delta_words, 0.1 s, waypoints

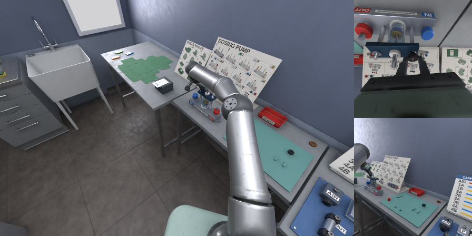R 168 559 782, 39 82 42, -74 0 68, 28. Base. Camera 730, 0 74 67, 100 0 0

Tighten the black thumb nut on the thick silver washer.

R right 1 tipaway 0 close 28 B500500500
